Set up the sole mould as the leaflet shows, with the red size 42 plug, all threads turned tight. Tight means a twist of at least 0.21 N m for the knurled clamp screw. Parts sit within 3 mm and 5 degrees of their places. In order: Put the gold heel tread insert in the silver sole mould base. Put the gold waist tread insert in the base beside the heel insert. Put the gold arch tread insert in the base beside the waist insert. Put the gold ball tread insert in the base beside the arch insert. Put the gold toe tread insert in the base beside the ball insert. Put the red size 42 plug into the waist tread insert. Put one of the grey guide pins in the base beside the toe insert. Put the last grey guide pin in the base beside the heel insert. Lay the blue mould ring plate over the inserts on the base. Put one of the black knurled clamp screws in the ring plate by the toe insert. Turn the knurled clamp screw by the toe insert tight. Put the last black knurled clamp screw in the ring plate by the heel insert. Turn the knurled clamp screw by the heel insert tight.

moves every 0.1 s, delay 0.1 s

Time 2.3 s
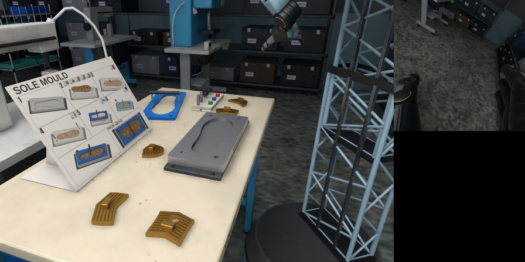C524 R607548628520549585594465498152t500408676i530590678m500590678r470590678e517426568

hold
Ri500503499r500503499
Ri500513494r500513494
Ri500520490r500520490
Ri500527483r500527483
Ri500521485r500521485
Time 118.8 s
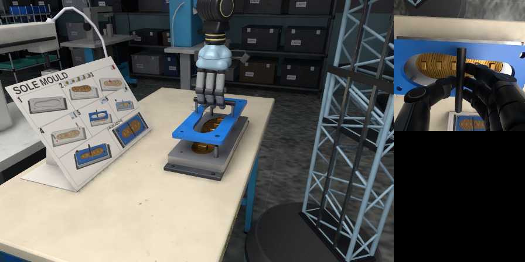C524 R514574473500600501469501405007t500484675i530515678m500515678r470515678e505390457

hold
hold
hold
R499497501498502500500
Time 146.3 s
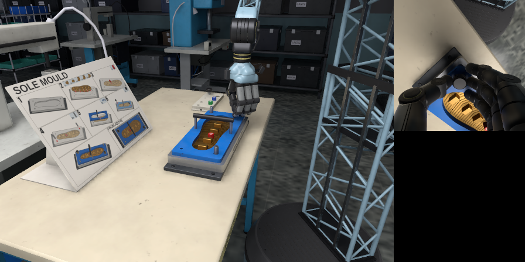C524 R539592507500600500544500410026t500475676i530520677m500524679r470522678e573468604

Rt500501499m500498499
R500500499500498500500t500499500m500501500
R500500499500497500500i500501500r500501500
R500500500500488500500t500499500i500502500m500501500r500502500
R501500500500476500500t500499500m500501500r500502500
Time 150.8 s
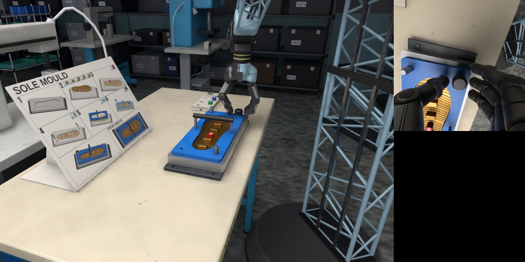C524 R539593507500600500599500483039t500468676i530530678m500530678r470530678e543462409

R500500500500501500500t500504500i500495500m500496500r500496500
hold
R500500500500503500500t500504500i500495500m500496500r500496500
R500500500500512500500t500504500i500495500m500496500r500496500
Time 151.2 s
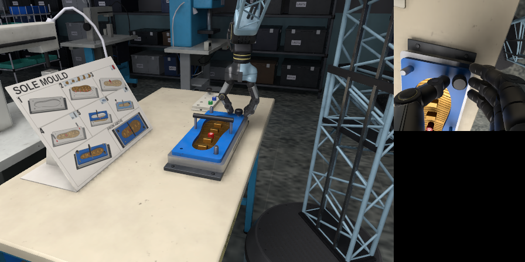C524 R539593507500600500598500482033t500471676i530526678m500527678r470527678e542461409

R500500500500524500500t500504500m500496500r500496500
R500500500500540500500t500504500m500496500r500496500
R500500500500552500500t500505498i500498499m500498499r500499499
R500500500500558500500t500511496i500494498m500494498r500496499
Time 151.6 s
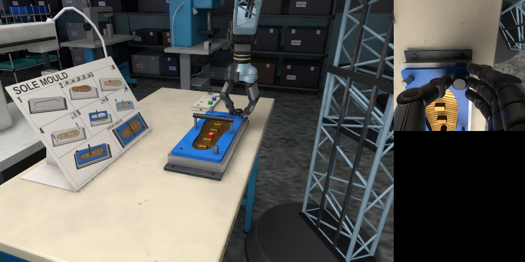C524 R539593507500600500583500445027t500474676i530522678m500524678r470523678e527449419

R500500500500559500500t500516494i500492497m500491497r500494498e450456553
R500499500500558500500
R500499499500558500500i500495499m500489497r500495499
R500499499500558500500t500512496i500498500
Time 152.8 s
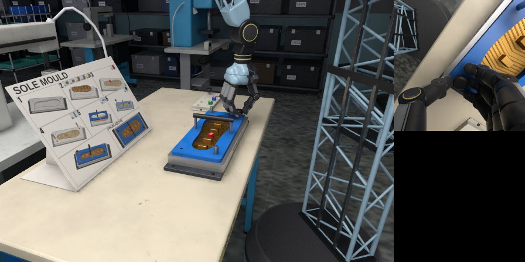C524 R539593507500600501400500491026t500475675i530517677m500525679r470520677e494417497

R500500501500560500500t500506499m500494498
R501500500500560500500t500507498i500499500r500499500
R500499501500561500500
R501500501500561501500t500505499
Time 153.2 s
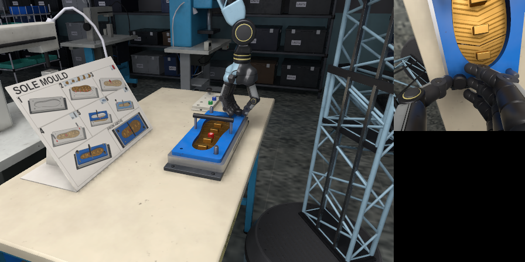C524 R539593507500600501427500569025t500476676i530517677m500525678r470520677e496417521

R501500501500561501500t500504499i500501500m500495499r500501500
R501500501499560501500t500503499
R501500501499560500500
R501500501500560500500t500502499r500501500
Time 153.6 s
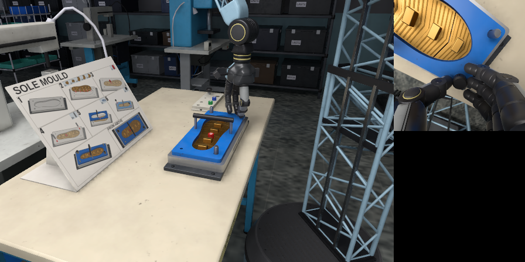C524 R539593507500600500503500600026t500475676i530518677m500524679r470520677e505421548

R501500500500559500500t500503499
R501500500500558501500t500504499
R502500500500557501500t500505498r500499500
R501499500500557500500m500495498
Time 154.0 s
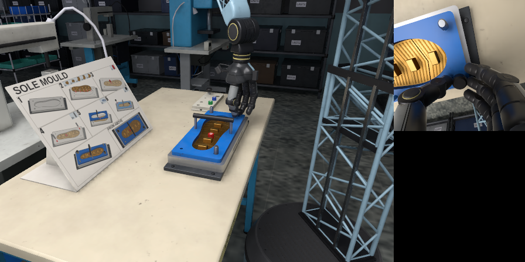C524 R539593507500600501575500566026t500475676i530518677m500524679r470521677e520431574

R501500500500558500500
R501500500500558501500i500499500
R502500500500558501500t500506499m500494498
R501499499500558501500t500506498
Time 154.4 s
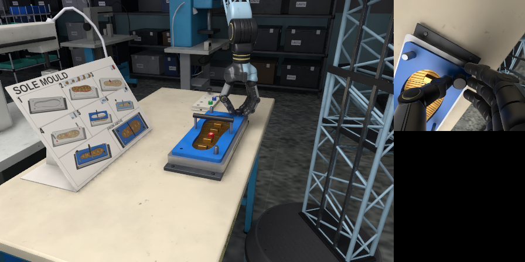C524 R539593507500600500600500491026t500475676i530518677m500524678r470520677e542446593

R501499499500559501500
R501500499500556501500
R501500499500547500500t500505499m500495499
R501500499500534500500e542531506
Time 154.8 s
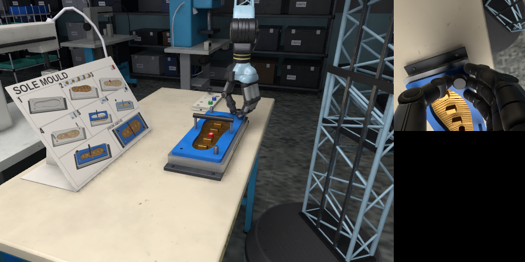C524 R539593507500600500563500423026t500475676i530517677m500524678r470520677e567464603

R500499499501518500500t500504499
Ri500501500r500501500
Rt500503499m500495498
R500500499500499501500t500502499
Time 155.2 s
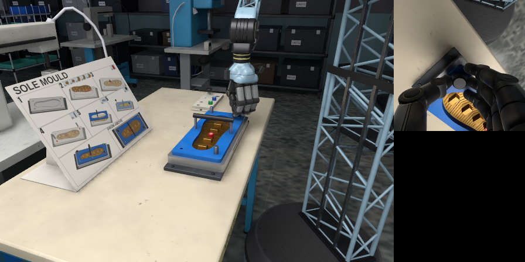C524 R539593507501600500544500410026t500475676i530517677m500524679r470520677e573468604

Ri500501501m500496499
Rt500503499
R500499500t500504499m500496499
Rt500502499i500499499m500498499
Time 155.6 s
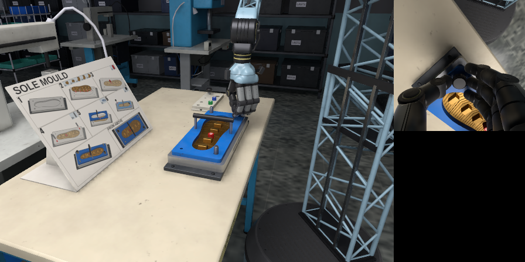C524 R539593507500600500544500410026t500474676i530519678m500524679r470521677e573469604

Rt500499500m500500499
R500500500500499500500i500500499m500501500r500501500
R500499500500498500500t500499500i500502500
R500499500500490500500t500499500m500501500r500502500
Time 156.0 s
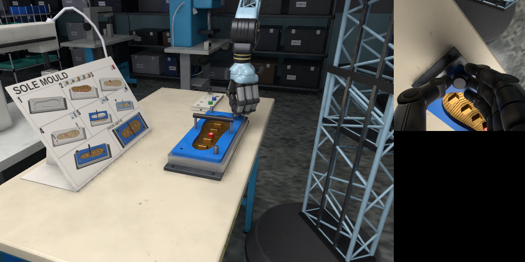C524 R539593507500600500545500411029t500473676i530518677m500525678r470521677e573468604

R501500499500480500500t500497500i500503500m500503500r500503500
R500500499500464500500t500495500i500507500m500505500r500506500
R500500499500450499500t500496500i500508501m500503500e443458484
R499499499500442499500i500507501r500504501
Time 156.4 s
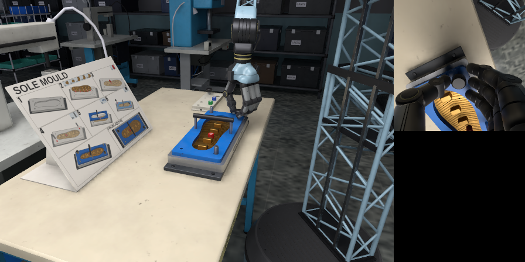C524 R540592507499600500573501432035t500470676i530523677m500529679r470526678e564462602

R500500499500440500500
R501500500500441500500
R501499499500442499500r500501500
R501499499500442499500i500501500
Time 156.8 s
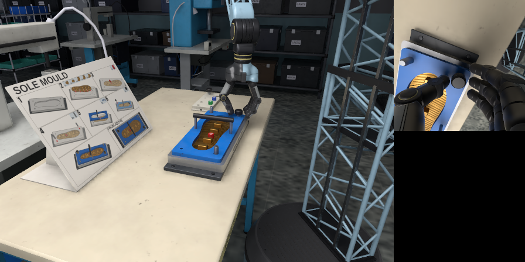C524 R540593507499600501600501508037t500469676i530528678m500529679r470528678e538443590

R501500499500443499500
R502500500500443499500
R501499501500443499500
R501499501500442499500
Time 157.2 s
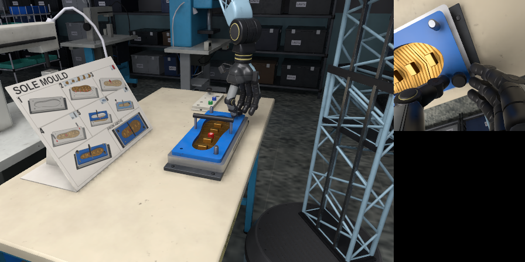C524 R540593507499600500556500583037t500469676i530529678m500529679r470529678e513426563

R501500502500442499500
R501500502500441500500
R501500503500441500500
R501499502500440499500
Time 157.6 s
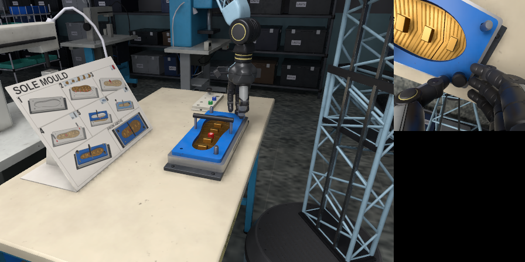C524 R540593507499600500477500597037t500469676i530529678m500529679r470529678e501419539

R500500502501440499500
R498500502501441500500
R499500502500441500500
R498500502500441500500
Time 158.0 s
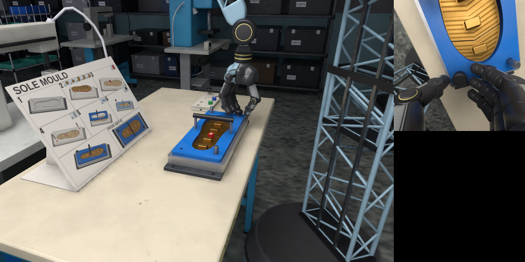C524 R540593508500600500418500557037t500469676i530529678m500529679r470529678e496417519

R497500502501440500500
R497500501501440500500
R497500500501441500500
R497500500501441499500
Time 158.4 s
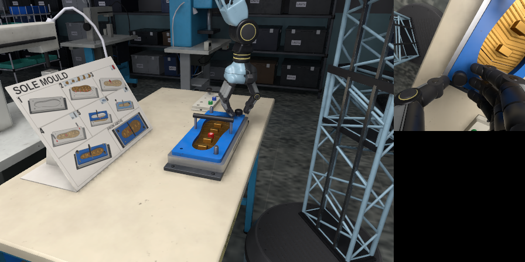C524 R539593509500600500406500466037t500469676i530529678m500529679r470529678e495418489

R496500499500441500500
R496500497500441500500
R497500497500442500500
R497500496501443500500
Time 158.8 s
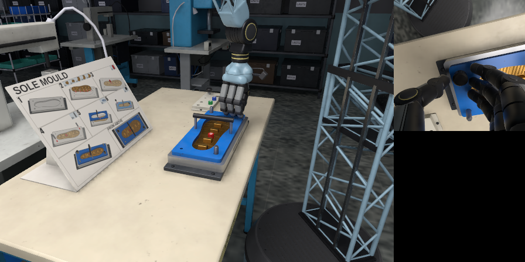C524 R537593508500600499461500408037t500469676i530529678m500529679r470529678e500424462

R499501496501445500500e532529423
R499501496501446501500
R500500496500446501500
R501500496500446500500
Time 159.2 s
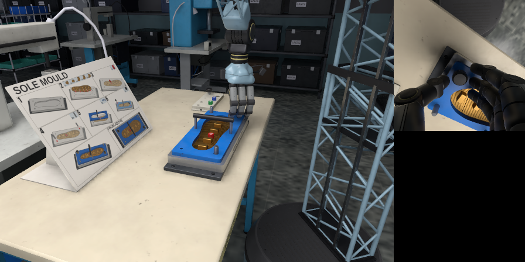C524 R537593506500600500527500404037t500469676i530529678m500529679r470529678e510433440

R502500497500445500500
R503501497500445501500
R503500497500451501500
R503500498500460501500e545535467
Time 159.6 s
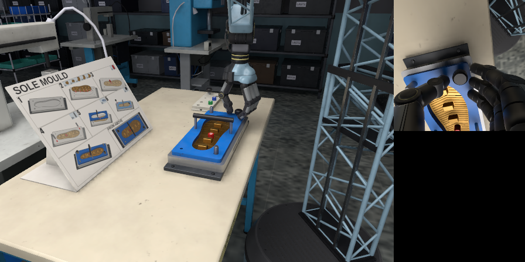C524 R538593504501600500590499456037t500469676i530529678m500529679r470529678e533452414

R501500500500476501500
hold
hold
hold
